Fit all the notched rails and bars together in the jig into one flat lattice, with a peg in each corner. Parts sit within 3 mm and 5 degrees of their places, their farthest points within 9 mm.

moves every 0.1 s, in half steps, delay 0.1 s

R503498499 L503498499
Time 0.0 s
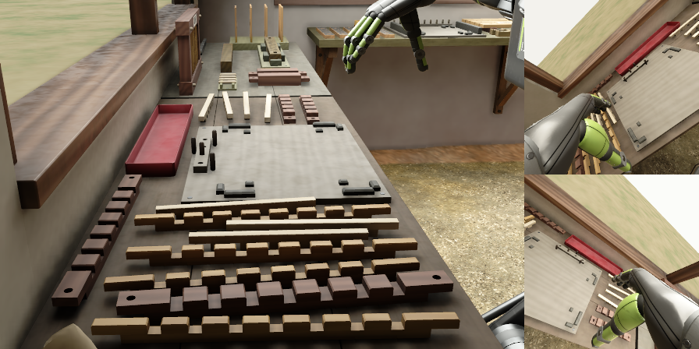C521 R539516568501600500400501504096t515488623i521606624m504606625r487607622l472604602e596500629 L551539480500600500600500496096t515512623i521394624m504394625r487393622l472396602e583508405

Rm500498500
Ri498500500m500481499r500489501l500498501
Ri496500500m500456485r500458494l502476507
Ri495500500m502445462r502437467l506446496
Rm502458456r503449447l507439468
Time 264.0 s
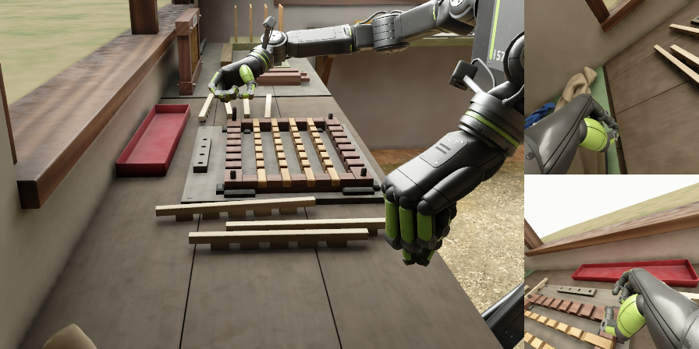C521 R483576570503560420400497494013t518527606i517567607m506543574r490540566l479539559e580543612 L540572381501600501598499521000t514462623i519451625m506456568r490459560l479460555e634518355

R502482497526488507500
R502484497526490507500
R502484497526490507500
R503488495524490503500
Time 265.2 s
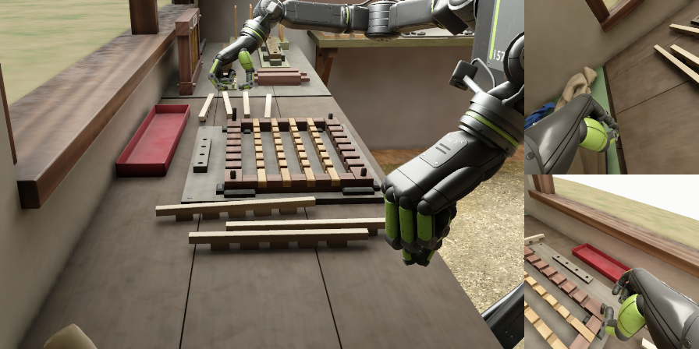C521 R483572569507592462405495470013t518527606i517567607m506543574r490540566l479539559e575536612 L540572381501600501598499521000t514462623i519451625m506456568r490459560l479460555e634518355

R503496495521492504500
R503496495520492506500
R503496495520492506500
R503496495520492506500
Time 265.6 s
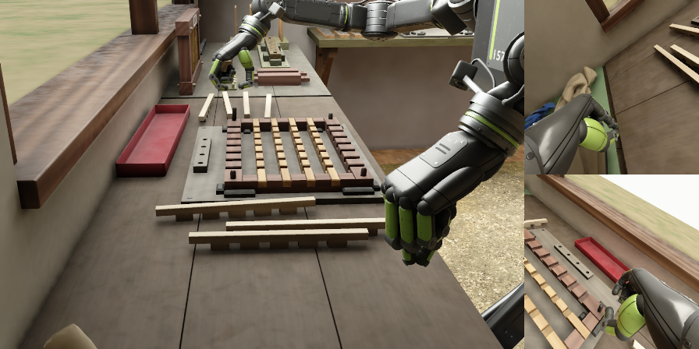C521 R483571569506597477407497463013t518527606i517567607m506543574r490540566l479539559e574536611 L540572381501600501598499521000t514462623i519451625m506456568r490459560l479460555e634518355

R503496495520492506500
R503496495520492506500
R503496495518492504500
R504496498514494504500
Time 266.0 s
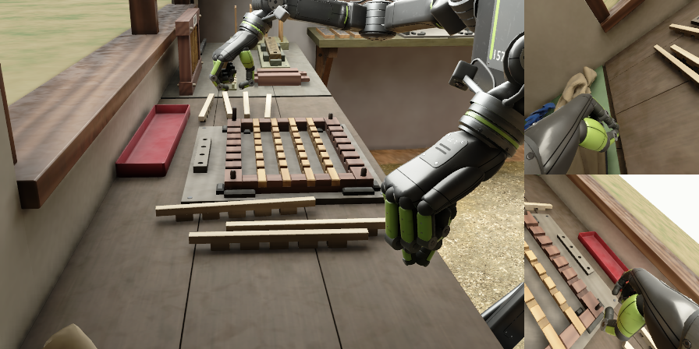C521 R483571568503600493410500457013t518527606i517567607m506543574r490540566l479539559e572535611 L540572381501600501598499521000t514462623i519451625m506456568r490459560l479460555e634518355

R504498498508496503500
Li500498500
hold
hold
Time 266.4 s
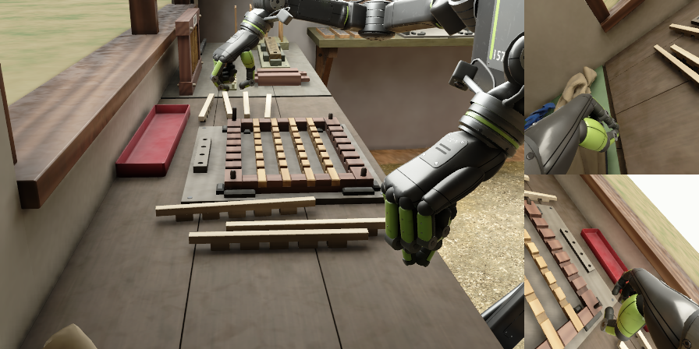C521 R484571568501600500411501455013t518527606i517567607m506543574r490540566l479539559e572535610 L540572381501600501598499521000t514462623i519451625m506456568r490459560l479460555e634518355

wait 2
Rt500499501i500501502
Rt500494509i498509511
Rt500480517i497523517
Rt499469516i498531514
Rt498470508i500525506
Rt498479500i501514499
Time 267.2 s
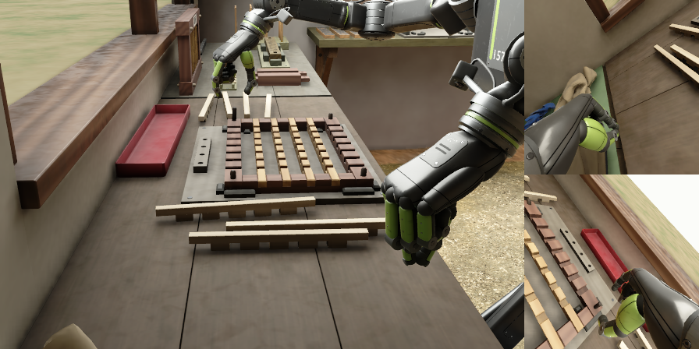C521 R483571568501600499411501455043t518509623i514590625m506543574r490540566l479539559e572535610 L540572381501600501598499521000t514462623i519451625m506456568r490459560l479460555e634518355

Rt498490498i500506498
Ri500504499
hold
Rt500513502i500488501
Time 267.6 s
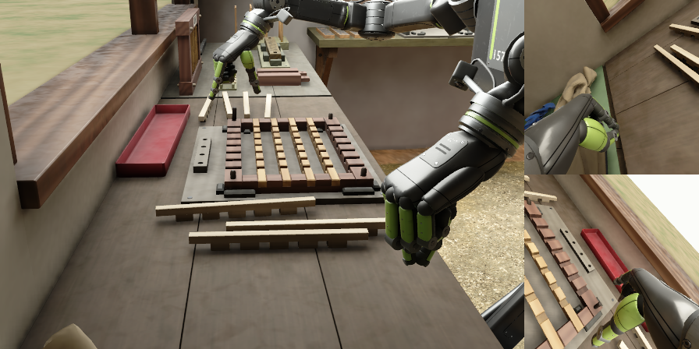C521 R484571568501600499411501455070t515488623i515603625m506543574r490540566l479539559e572535610 L540572381501600501598499521000t514462623i519451625m506456568r490459560l479460555e634518355

Rt500511501i500489501
Rt500514501i500486501
Rt500510500i500489500
Rt500512500i500488500
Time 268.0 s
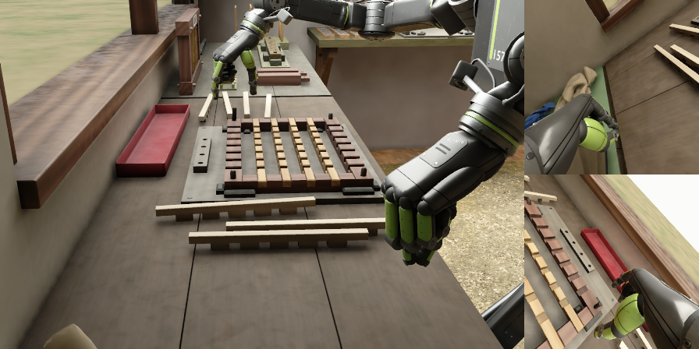C521 R484571568501600499411501455053t515500625i515592625m506543574r490540566l479539559e572535610 L540572381501600501598499521000t514462623i519451625m506456568r490459560l479460555e634518355

Rt500511500i500490500
Rt500510500i500489500
Rt500510500i500488500
Rt500509500i500489500
